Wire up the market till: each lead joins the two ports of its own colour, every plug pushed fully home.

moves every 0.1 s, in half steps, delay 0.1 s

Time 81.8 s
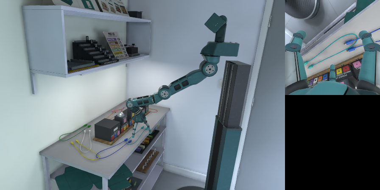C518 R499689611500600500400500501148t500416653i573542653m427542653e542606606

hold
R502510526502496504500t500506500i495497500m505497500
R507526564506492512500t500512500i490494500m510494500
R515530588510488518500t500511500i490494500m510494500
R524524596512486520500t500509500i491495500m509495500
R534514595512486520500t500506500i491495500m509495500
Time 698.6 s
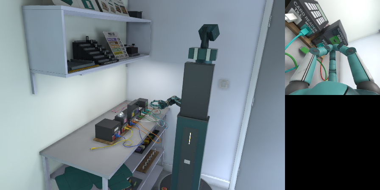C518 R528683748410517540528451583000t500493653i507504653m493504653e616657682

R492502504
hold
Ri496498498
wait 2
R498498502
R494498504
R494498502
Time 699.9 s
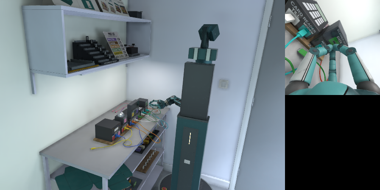C518 R527682749410517540528451583000t500493653i507504653m493504653e616657682

R526490488t500485500i512507500m488507500
R524488488t500485501i512507501m488507501
R524490488t500491500
R524488490t500497500
R524488490
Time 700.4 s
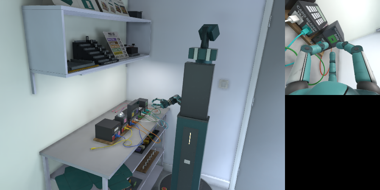C518 R534679746410518540528451583028t500477652i520511653m480511653e619658677

R524488490
R524490490t500501500i499500500m501500500
R514494492
R504498498
hold
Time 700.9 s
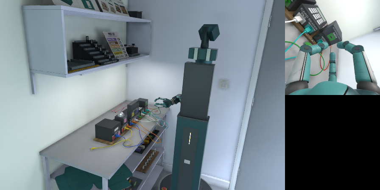C518 R539676744410517540528451583029t500478652i520511653m480511653e621658674

hold
R500502506488510500500
R500502510478520498500
R498502510474522498500
R498504512472524500500
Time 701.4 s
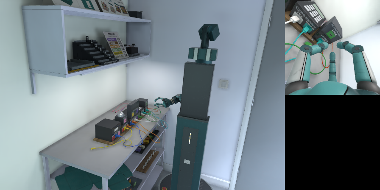C518 R539677745415523547535459584028t500478652i520511653m480511653e621658673

R498504512472524500500
R500502512474522498500
R500502514474522498500
R498504514474524500500
R498504512474524500500
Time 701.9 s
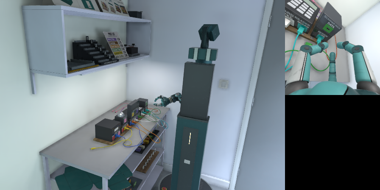C518 R539678749427538556553481582028t500478652i520511653m480511653e621658673

R498502512474522498500
R500502514474522498500
R500504514472522500500
R498504514472524500500
R498502514474524498500
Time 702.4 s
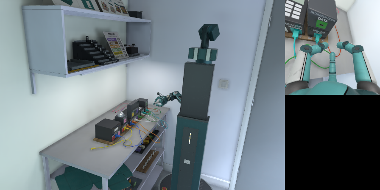C518 R539680753440554559570500571028t500478652i520511653m480511653e619658675

R498502512474522498500
R500504512474522500500
R500504514474524500500
R500504514474524500500
R498504514474524500500
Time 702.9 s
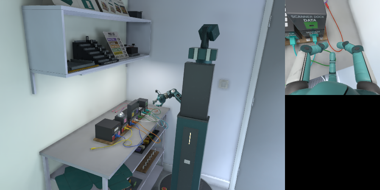C518 R539681757454569556584515552028t500478652i519511653m480511653e616657679

R498504514474524498500
R498502514474522498500
R500504512474522500500
R500504514474524500500
R500502512476522500500
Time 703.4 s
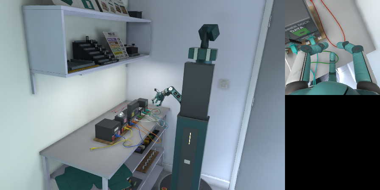C518 R539683760466582545593524527028t500478652i519511653m480511653e612656685

R500502506484514500500
R500500502
R500500500
hold
hold
R500510500e500510500
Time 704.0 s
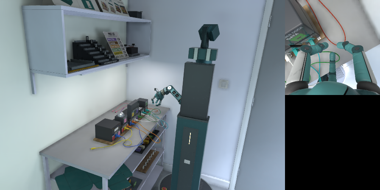C518 R539683761470587540595525517028t500478652i519511653m480511653e609655689

R500526500e500528500
R500540500e500540500
R500542500e500542500
R500534500e500536500
R500516500e500520500
